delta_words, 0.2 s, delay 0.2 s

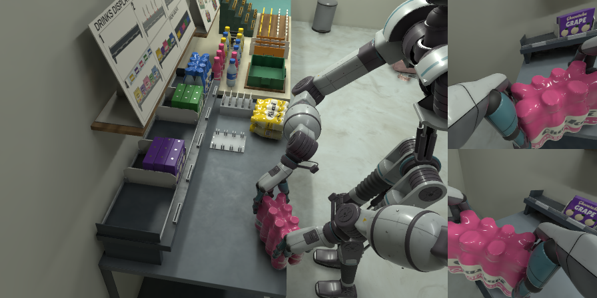R 218 993 804, 7 97 -25, -97 0 -26, 64, tips 14 -1 153, 19 113 155, 8 55 79. L 267 994 632, -9 97 24, 95 1 31, 63, tips 10 1 154, 19 -110 157, 8 -55 79. Base. Camera 1089, 3 67 74, 100 -5 0

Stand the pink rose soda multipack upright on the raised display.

R left 2 up 56 near 1 tipnear 1 ccw 1 close 15t509538500i506462498m500500499 L left 15 up 54 away 29 cw 2 close 15t512466502i505531500m500501501 B501500500
